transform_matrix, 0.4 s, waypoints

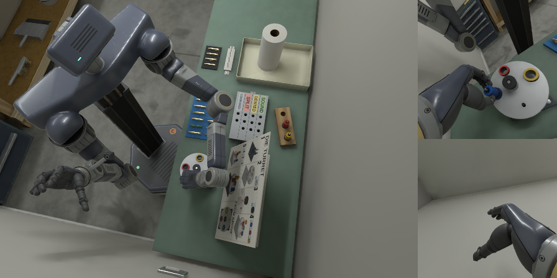R 351 -305 616, 82 -26 50, -52 -1 85, 96, tips 15 -12 123, 21 106 124, 4 106 125, -13 107 122, -28 104 102. L 446 -36 111, 1 1 -100, 85 52 1, 22, tips 16 -28 125, 24 -65 125, 7 -65 125, -10 -43 56, -22 -42 51. Base. Camera 700 -117 1271, -27 21 -94, 75 66 -6
right matrix: 0.214 -0.523 0.825 0.351 0.966 -0.010 -0.257 -0.305 0.143 0.852 0.503 0.616; gripper: 0.096; thumb: 0.015 -0.012 0.123; index: 0.021 0.106 0.124; middle: 0.004 0.106 0.125; ring: -0.013 0.107 0.122; little: -0.028 0.104 0.102
left matrix: -0.523 0.852 0.005 0.446 0.852 0.523 0.009 -0.036 0.005 0.009 -1.000 0.111; gripper: 0.022; thumb: 0.016 -0.028 0.125; index: 0.024 -0.065 0.125; middle: 0.007 -0.065 0.125; ring: -0.010 -0.043 0.056; little: -0.022 -0.042 0.051
base: 0.000 0.000 0.000

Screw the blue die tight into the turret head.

right matrix: 0.214 -0.523 0.825 0.350 0.966 -0.010 -0.257 -0.304 0.143 0.852 0.504 0.617
left matrix: -0.988 0.153 0.002 0.444 0.153 0.988 0.005 -0.036 -0.001 0.005 -1.000 0.111; gripper: 0.029; thumb: 0.016 -0.024 0.125; index: 0.024 -0.068 0.125; middle: 0.007 -0.069 0.125; ring: -0.011 -0.042 0.056; little: -0.021 -0.042 0.051
